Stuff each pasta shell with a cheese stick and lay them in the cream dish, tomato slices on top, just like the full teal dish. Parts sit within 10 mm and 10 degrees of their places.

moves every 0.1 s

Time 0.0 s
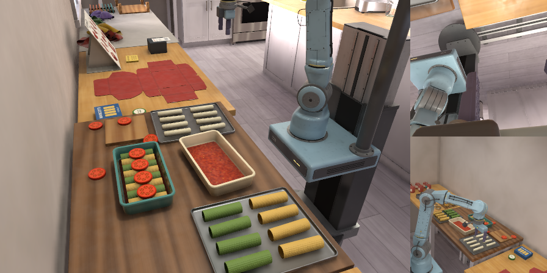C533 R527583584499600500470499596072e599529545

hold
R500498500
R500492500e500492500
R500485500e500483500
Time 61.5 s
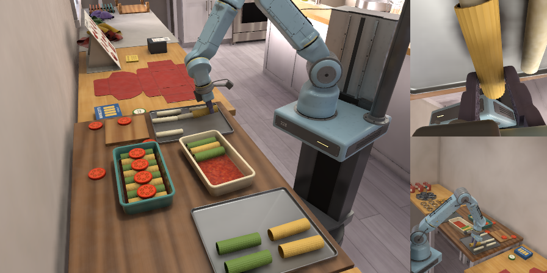C533 R508643526524597506475500597028e543529542

R475503494499500504500
R473503494499500504500
R473503493499500504500e490511501
R479502495
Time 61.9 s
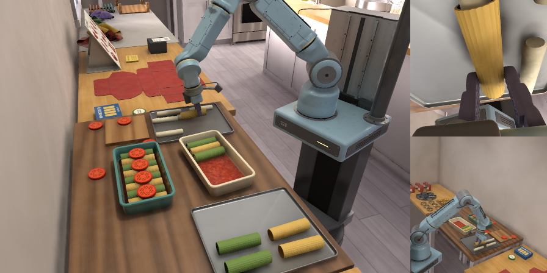C533 R497644523519598505475500597028e539534541

R485500497
R492500497
hold
R500500500
hold
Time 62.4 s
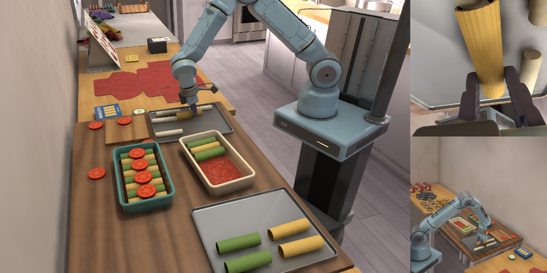C533 R494644522519598505475500597028e537536541

R500498500
R501492501500500501500
R503483500500500502500
R506472494500500504500
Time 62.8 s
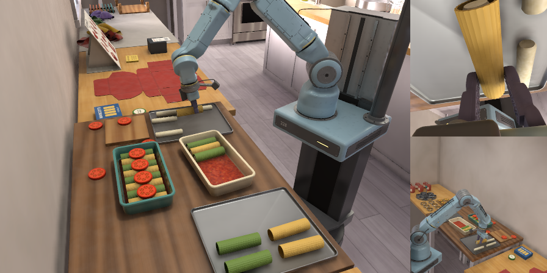C533 R495639522517598504475500597028e540533541

R507467486502499506500
R510478471506498505500
R512492457509497503500
R512500451510496502500
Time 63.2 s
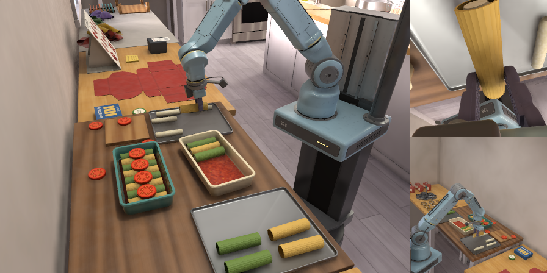C533 R499631510510599512473491596028e547525530

R513501451511496502500
R513501452511497502500e501506459
R512501452511497502500
R512500452510497502500
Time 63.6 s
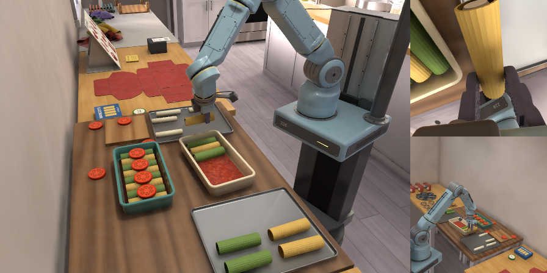C533 R505631486506595531468472591028e548528512

R513501450510496502500
R513501450511496502500
R513501452511497502500
R512501453510497502500
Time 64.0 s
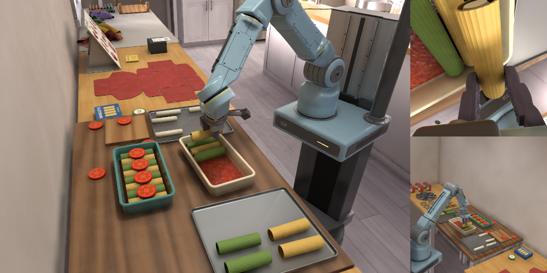C533 R511632464501589546465457583028e551534492

R511500457509497502500
R508500467507498501500
R506500478505498501500
R503500490
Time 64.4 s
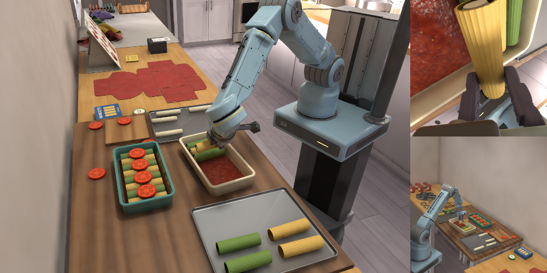C533 R514632451497584554463449577028e554541478

hold
hold
hold
R500500500
R500505500e496503502
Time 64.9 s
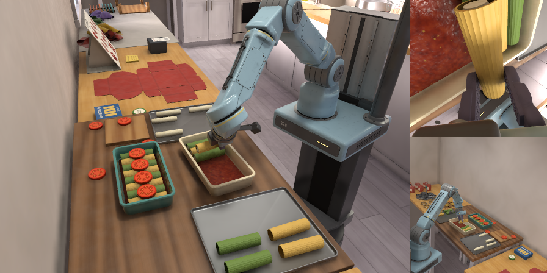C533 R514632451497584554463449577028e554542478

R500514500499498501500
R500522500499497501500
R500526500499498501500
R500525501
